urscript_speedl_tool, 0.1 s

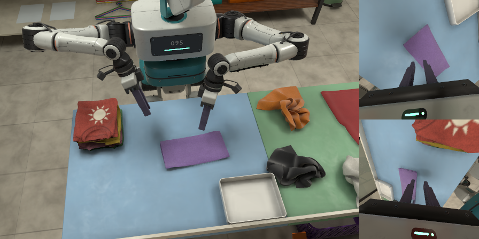R -132 971 775, 34 90 -28, -13 34 93, 31. L 81 1037 754, -17 95 -27, -25 -30 -92, 28. Base. Camera 1115, -1 80 60, 100 1 0

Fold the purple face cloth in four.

speedl(in_tool([0.041, 0.014, -0.092, -0.04, 0.04, 0.05]), a=5) # right
rq_move(190) # right
speedl(in_tool([-0.055, 0.072, 0.020, 0.22, 0.10, 0.59]), a=5) # left
rq_move(195) # left
set_base([0.000, 0.000, 0.00])
